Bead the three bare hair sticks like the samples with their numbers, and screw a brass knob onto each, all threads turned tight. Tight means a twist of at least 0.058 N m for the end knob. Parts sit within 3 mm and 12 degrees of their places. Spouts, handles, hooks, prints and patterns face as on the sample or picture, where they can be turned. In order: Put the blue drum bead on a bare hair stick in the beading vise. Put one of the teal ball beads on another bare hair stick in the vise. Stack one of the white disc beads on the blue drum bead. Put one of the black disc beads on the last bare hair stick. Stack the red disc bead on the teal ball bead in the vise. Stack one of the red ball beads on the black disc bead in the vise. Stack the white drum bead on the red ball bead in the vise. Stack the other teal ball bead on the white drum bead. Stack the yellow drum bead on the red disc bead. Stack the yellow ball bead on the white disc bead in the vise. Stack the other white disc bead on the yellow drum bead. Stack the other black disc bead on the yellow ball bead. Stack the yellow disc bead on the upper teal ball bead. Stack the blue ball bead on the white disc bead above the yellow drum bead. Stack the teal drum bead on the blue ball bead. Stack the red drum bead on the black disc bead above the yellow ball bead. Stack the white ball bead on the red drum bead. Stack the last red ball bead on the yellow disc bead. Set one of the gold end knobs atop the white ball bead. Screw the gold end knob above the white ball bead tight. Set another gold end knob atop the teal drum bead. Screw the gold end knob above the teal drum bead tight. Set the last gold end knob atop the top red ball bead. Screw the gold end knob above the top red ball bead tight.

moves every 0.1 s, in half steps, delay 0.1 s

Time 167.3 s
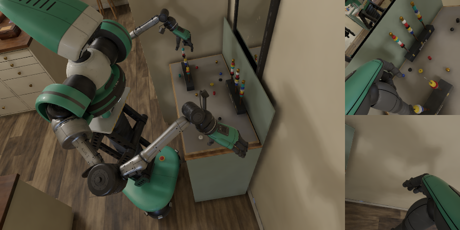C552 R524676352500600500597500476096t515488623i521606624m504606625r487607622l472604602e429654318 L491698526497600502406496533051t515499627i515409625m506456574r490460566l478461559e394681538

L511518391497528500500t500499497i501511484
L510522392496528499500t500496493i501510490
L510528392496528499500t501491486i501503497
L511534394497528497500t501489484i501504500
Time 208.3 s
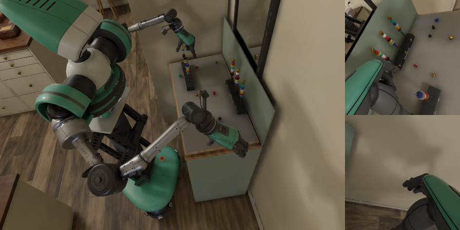C552 R524676352500600500597500476096t515488623i521606624m504606625r487607622l472604602e429654318 L494697516488599506415487551072t515512623i515394624m506456575r490460566l479461559e402669547

L491500511504506495500t500491501i500512502e484500497
L485500519506512489500t500489501i500511501
L477502528508518483500t500487500i500510500
L474504536511524480500t500488500i500511500
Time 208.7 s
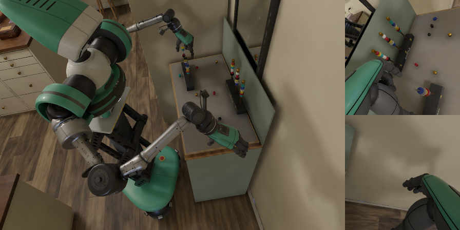C552 R525676352500600500597500476096t515488623i521606624m504606625r487607622l472604602e429654318 L492697519495599510418490556056t515502624i515407626m506456574r490460566l479461559e399669546

L471506539511524480500t500488500i500512500
L471508539512524482500t500487500i500511500
L471512539513526480500t500488500i500511500
L471516539512526479500t500490500i500512500
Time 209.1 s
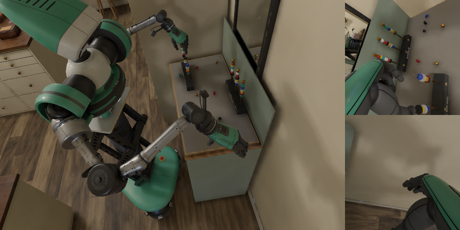C552 R524676352500600500597500476096t515488623i521606624m504606625r487607622l472604602e429654318 L486698528511598518428496569033t515487624i515421626m506456574r490460566l479461559e388674540

L470524540511524480500t500491500i500505500e457532455
L470532540511524480500t500497500i500502500e466540450
L472544541512526479500t500498500i500506499r500500499e468532451
L474558538512524482500t500501500i500502500r499500500
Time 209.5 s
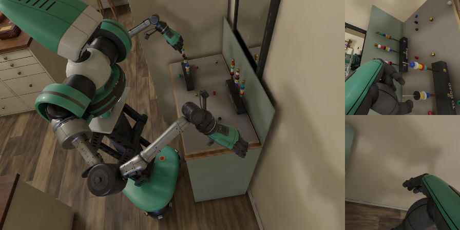C552 R524676352500600500597500476096t515488623i521606624m504606625r487607622l472604602e429654318 L480704536530593522442500581021t515478624i515428626m506456574r490460566l479461559e378681530

L476574532510520485500t500499500i500502500
L483588525507516488500t501491498i501507498m500500499r500500499l500499499
L492596514506510492500t500499500i500501500m500500501r501500500l501500500
L496598505t500495499i500505499m500500499r500500499
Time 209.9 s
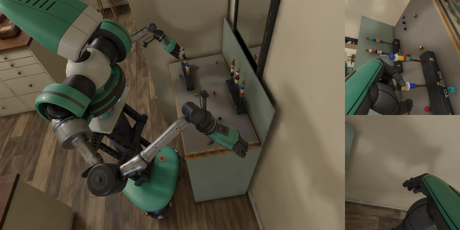C552 R524676352500600500597500476096t515488623i521606624m504606625r487607622l472604602e429654318 L476721543543588523453500588013t516474624i516435624m506456574r490460565l478461559e373685522

L499598502t499502501i499496501m500500501r500500501l500500501
L499598502500500500500
L498594499
L498584499
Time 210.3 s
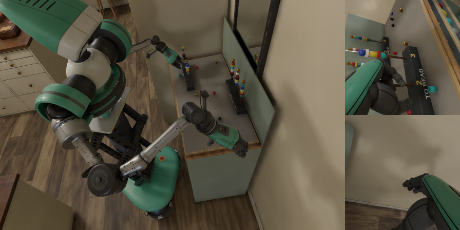C552 R524676352500600500597500476096t515488623i521606624m504606625r487607622l472604602e429654318 L476742543544587523454500589016t515475624i515432625m506457574r490460566l478461560e374690517

L500564500
L500540500
L500518500
hold
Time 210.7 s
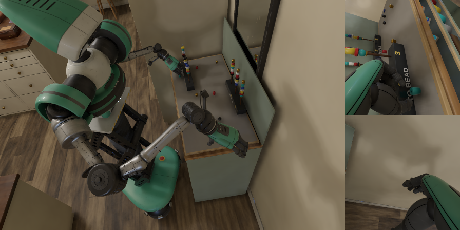C552 R524676352500600500597500476096t515488623i521606624m504606625r487607622l472604602e429654318 L476754543544587523454499589016t515475625i515432625m506457575r490460566l478461560e377693514

hold
L498508499
L498518499
L500522500
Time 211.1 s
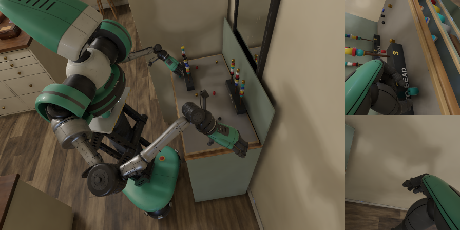C552 R524676352500600500597500476096t515488623i521606624m504606625r487607622l472604602e429654318 L475756543543587523454499589016t515475625i515432625m506457575r490460566l478461560e377694514

L500520500
L500516500
L500510500
L500504500
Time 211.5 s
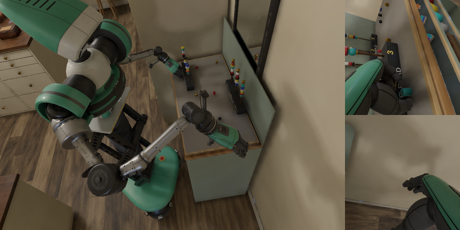C552 R524676352500600500597500476096t515488623i521606624m504606625r487607622l472604602e429654318 L476760543544587523454499589016t515475625i515432625m506457575r490460566l478461560e379695513

hold
hold
L500500500499502502500t500494500i500505500
L498502499
L500500500500500500500t500494500i500505500
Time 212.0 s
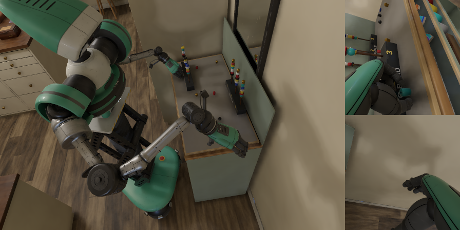C552 R524676352500600500597500476096t515488623i521606624m504606625r487607622l472604602e429654318 L476760543543587522455500589013t515473625i515434626m506457575r490460566l478461560e379695514

L500500500500498500500t500495500i500505500
Lt500495500i500505500
Lt500495500i500505500
Lt500499499i500502499
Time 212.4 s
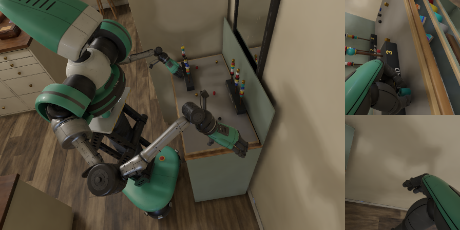C552 R524676352500600500597500476096t515488623i521606624m504606625r487607622l472604602e429654318 L475761543543587522454500589005t515467625i515439626m506457575r490460566l478461560e379695513

Lt501495498i501506498m500500498r500500499l501500499
Lt501492497i502508497m500500497r500500497l501500497
L500496500500502500500
L500482500i501507498m500500497r500500497l501500497
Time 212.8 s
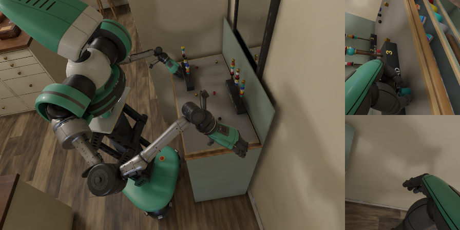C552 R524676352500600500597500476096t515488623i521606624m504606625r487607622l472604602e429654318 L475761543543588522454500589003t515466624i516440625m506456572r490460564l479461558e379695513

L500462500m500500497r500500497l501500497
L500434500500504500500m500500497r500500497
L500410500500510500500m500500497r500500497l500500498
L500398500500514500500
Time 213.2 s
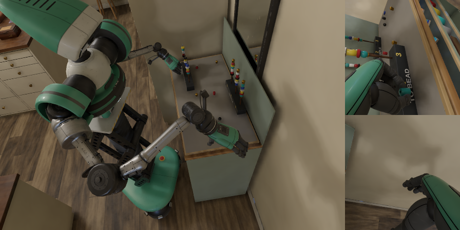C552 R524676352500600500597500476096t515488623i521606624m504606625r487607622l472604602e429654318 L476750543544587521457499590003t515466624i516440625m506456569r490460561l479461555e377693515

L503394500498516499500m500500497r500499497l500499498
L505394497498516499500
L506394492500516500500m500500497
L510394488500518500500r499499499l500499499
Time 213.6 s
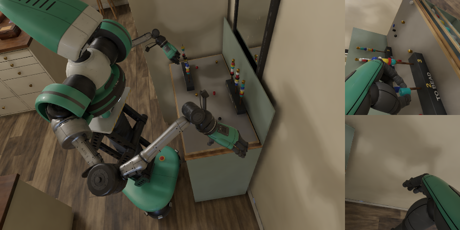C552 R524676352500600500597500476096t515488623i521606624m504606625r487607622l472604602e429654318 L476727542546587516467500595003t515466624i516440625m506456566r491460558l479460553e375687522

L511398483499518502500
L516408477499516502500
L521420468500514500500m500499499r500498499
L527440457500512500500
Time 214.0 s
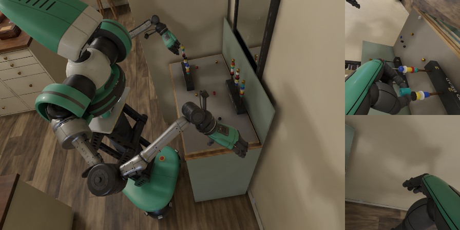C552 R524676352500600500597500476096t515488623i521606624m504606625r487607622l472604602e429654318 L479707538547588510479500598003t515466624i516440625m506456564r490459557l479459552e379682529

L533462447500512500500
L541484433498514499500e535492523
L546496424498516499500
L539506436500512500500
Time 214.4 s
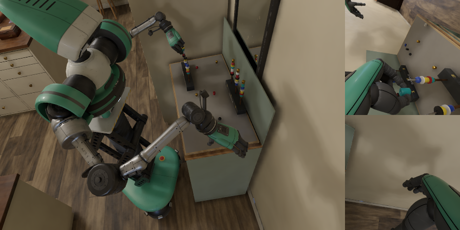C552 R524676352500600500597500476096t515488623i521606624m504606625r487607622l472604602e429654318 L487700525548587505489500599004t515466624i516440625m506455564r490457557l479459552e386680535

L526512454500508500500
L513508477
hold
hold
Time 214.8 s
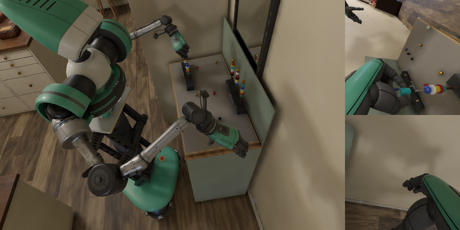C552 R525676352500600500597500476096t515488623i521606624m504606625r487607622l472604602e429654318 L493701517548588503494500600004t515466624i516440625m506455564r490457557l479459552e392679538

L497510500495500496500
L497518500493500497500
L499520502494500498500
L499516502
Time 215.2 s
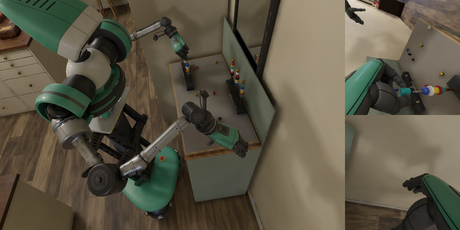C552 R524676352500600500597500476096t515488623i521606624m504606625r487607622l472604602e429654318 L492704517550587500494503600004t515466624i516440625m506455564r490457557l479459552e391681536

L500516500
L500514500
L500508500
hold
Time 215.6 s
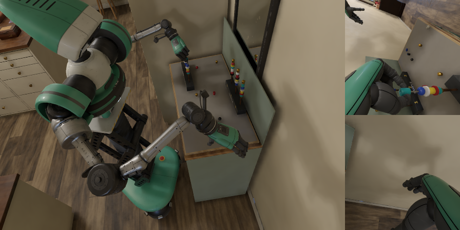C552 R524676352500600500597500476096t515488623i521606624m504606625r487607622l472604602e429654318 L492707517550587500494504600004t515466624i516440625m506455564r490457557l479459552e390682535

hold
hold
L500516500
L500528500
L500522500
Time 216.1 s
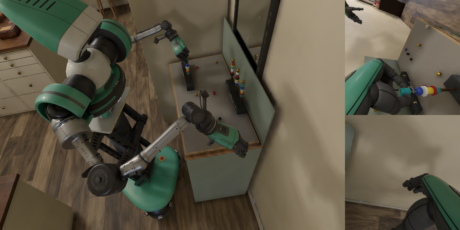C552 R524676352500600500597500476096t515488623i521606624m504606625r487607622l472604602e429654318 L492710517550587500494504600004t515466624i516440625m506455564r490457557l479459552e390682535

hold
hold
hold
L500500500501502498500t500497499i500504499
Lt500501500i500501500
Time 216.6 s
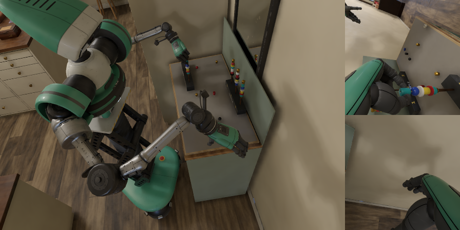C552 R524676352500600500597500476096t515488623i521606624m504606625r487607622l472604602e429654318 L492711517550587500494504600004t515466624i516440625m506455564r490457557l479459552e389683534

L499500502500500500500i500499500
L500498500499498502500t500501500i500498500
Lt500502500i500498500
L500498500500502500500t500503500i500497500
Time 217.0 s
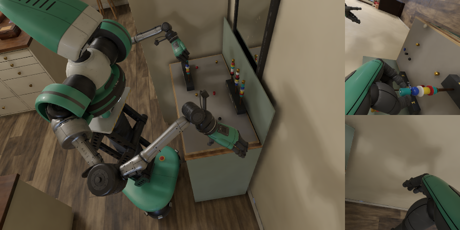C552 R524676352500600500597500476096t515488623i521606624m504606625r487607622l472604602e429654318 L492711517550587500494504600006t515468624i516438626m506455564r490457557l479459552e389683534

L500486500t500509500i500492500m500500502r500501502l500501502
L500472500500500500500i499492500m500501507r500500504l501503503
L500456500m500500505r500501504l500501505
L500448500t500503500m500500506r500503504e507486513
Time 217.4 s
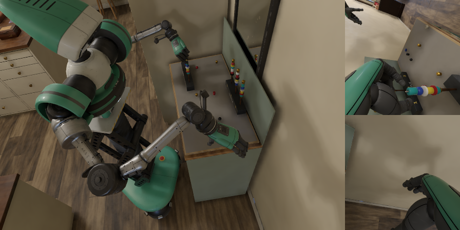C552 R524676352500600500597500476096t515488623i521606624m504606625r487607622l472604602e429654318 L492707517550587499495504600018t515476624i515430626m507456568r490458559l479461554e390682535

L500450500m500500502r500502504l500500502e507486513
L498460499m500500502r500501505l501501502
L500478500m500500502l501501502
Lr500500502
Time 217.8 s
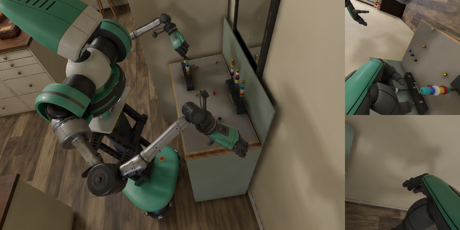C552 R524676352500600500597500476096t515488623i521606624m504606625r487607622l472604602e429654318 L492698517550587500495504600020t515477624i515429626m507456571r490460565l479461558e392680537

hold
Lm500500502l500499501
hold
Lt500504501i501495501m499500505
Lt500514502i502485502m499496522
Lt500526501i505474500m497476542
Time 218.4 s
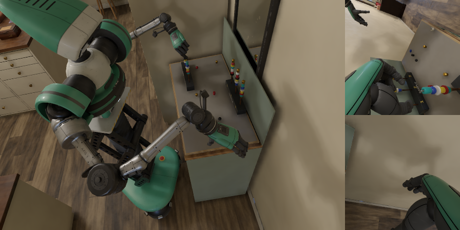C552 R524676352500600500597500476096t515488623i521606624m504606625r487607622l472604602e429654318 L492698517550587499495504600024t515480625i515426626m506456577r490460566l479461560e392680538

Lt500529498i507476498m499452545
Lt500521497i506481497m500444529
Li504490498m503464509
Li502495499m502480500
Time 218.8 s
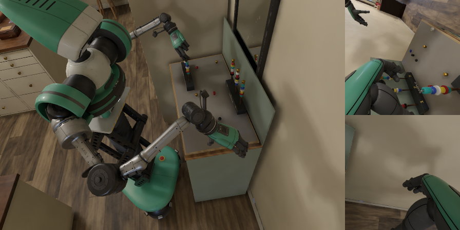C552 R524676352500600500597500476096t515488623i521606624m504606625r487607622l472604602e429654318 L492698517550587499495504600094t515510624i522397625m505405627r490460566l479461560e392680538

hold
L501500498t500498501i500502501m500502500
L511508493500500503500t500493501i500508501m500511499
L523516488501500506500t500489501i500511501m500511500
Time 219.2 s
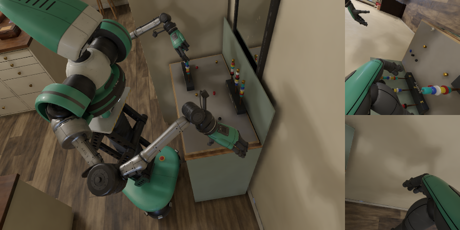C552 R524676352500600500597500476096t515488623i521606624m504606625r487607622l472604602e429654318 L493698517550587499495504600096t515511623i524396625m506397626r490460566l479461560e392680538

L538528479501502511500t500487501i500512500m500511500
L549538470502504514500i500511499m500512500
L556542466502504514500i500511500m500512500
L557546464500502516500t500497498i500512500m500512500
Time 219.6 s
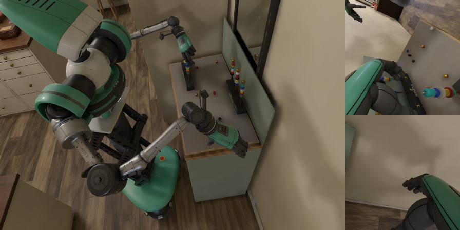C552 R524676352500600500597500476096t515488623i521606624m504606625r487607622l472604602e429654318 L501705511542591499496503600069t515496626i523412625m506413625r490460566l479461560e401677542

L556548466500502516500t500493499i500513500m500512500e579466520
L556550466500504516500t500490500i500510500m500505500
L552552467500504516500t500489500i500505500m500505500
L552556470500502516500t500494500i500499500m500501500
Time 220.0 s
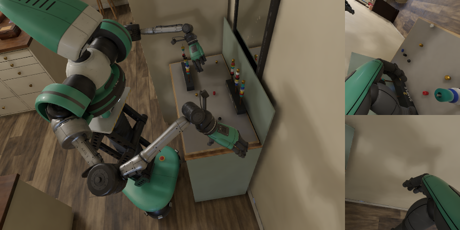C552 R524676352500600500597500476096t515488623i521606624m504606625r487607622l472604602e429654318 L513716504530595499499502600049t515489625i523426625m506425625r490460566l479461560e418670546

L550560473502502514500i500502500m500505499l500500499
L547560474502504514500i500501500m500501500l500501500
L543564473500504516500t500499500i501500500
L541566474500504516500t500492499i500502499m500502499r500499499l501500500
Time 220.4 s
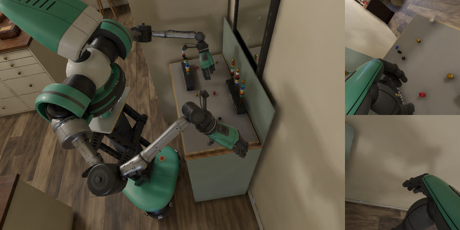C552 R525676352500600500597500476096t515488623i521606624m504606625r487607622l472604602e429654318 L522729499518598499501500600042t515484624i523427625m506428625r490460566l478461559e435671541

L534570476500504516500t500497500i500501500m500499500r500499500
L529572480503504515500t500496500i500502500m500501500
L523570485504504514500t500500501i500499501m500498501
L516564490503502513500
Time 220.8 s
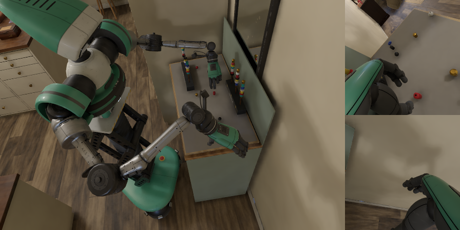C552 R525676352500600500597500476096t515488623i521606624m504606625r487607622l472604602e429654318 L529745494506600500504500600037t515480624i524428625m506428625r490459566l479461559e449679527

L509550495501502508500i500499500
L504534498501502506500
L500516500
hold
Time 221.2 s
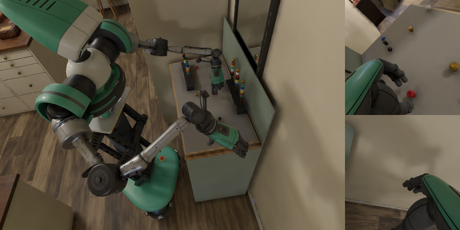C552 R525676352500600500597500476096t515488623i521606624m504606625r487607622l472604602e429654318 L530754493499600500505500600038t515480625i524427625m506427626r490459566l479461559e457681517

Lt500500499
hold
L500502500t500495500i500502500m500503500
L502512501t500495500i500505500m500505500
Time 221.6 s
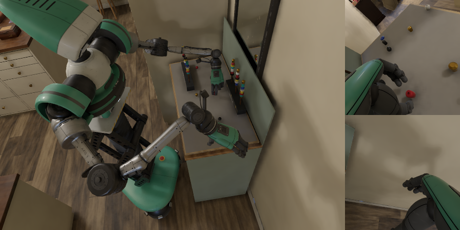C552 R524676352500600500597500476096t515488623i521606624m504606625r487607622l472604602e429654318 L530754493499600500505500600038t515479624i524427625m506427626r490459566l479461559e457681517

L502522501499500502500m500506500
L500524500t500495500i500505500m500506500
L498522499i500505500m500506500
L500514500t500496500i500505500m500506500
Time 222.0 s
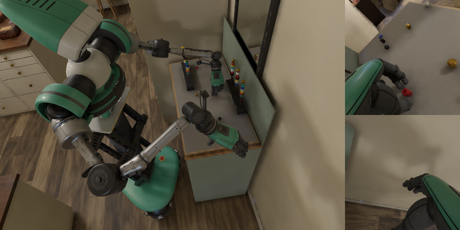C552 R525676352500600500597500476096t515488623i521606624m504606625r487607622l472604602e429654318 L530759493498600500505500600025t515473624i524433625m506434626r490459566l479461559e459682514

L500506500t500495500i500505500m500506500
L500502500i500505500m500506500
Lt500496500i500505500m500506500
Lt500495500i500505500m500506500
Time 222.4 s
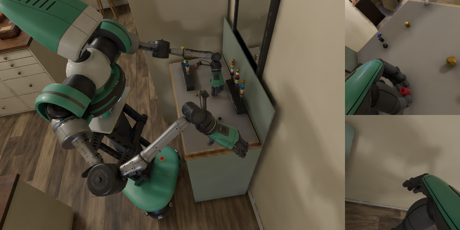C552 R524676352500600500597500476096t515488623i521606624m504606625r487607622l472604602e429654318 L530760493499600500505500600013t515468625i524439625m506441626r490459566l479461559e460682512

L500500500500498500500t500495500i500505500m500506500
Lt499500500i500505500m500501499
L499498502500502500500t500496498i500502499m500503498
L499484502t500490497i499503499m500505497r500500499l500500499
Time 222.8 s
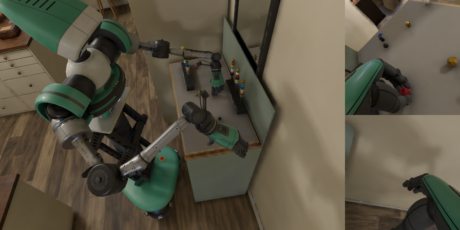C552 R524676352500600500597500476096t515488623i521606624m504606625r487607622l472604602e429654318 L530760493499600500505500600009t515468625i524443626m506444626r490459566l479461559e460682512

L499466502500498500500t501484495i499504498m500507497r500500497l500500497
L494442508500490500500t501487496
L486424517500484500500t500489497r500500497
L473416530500478500500i498505498r500500497l501500498
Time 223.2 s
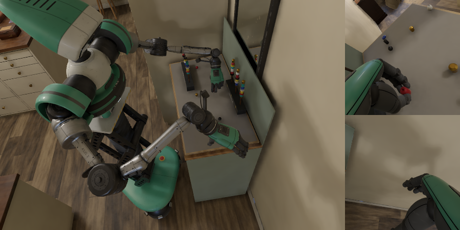C552 R525676352500600500597500476096t515488623i521606624m504606625r487607622l472604602e429654318 L530751494499600500501500600007t516465624i524443626m506444626r490459563l479461557e456682518

L465416541500474500500t500488496i498506497m499508496l501499498
L461418545499472502500t501486495r500500497l501499498e436456582
L461418545499472502500t501485495i499507498m499508496r500500497l500500498
L460420547499472502500l500500498
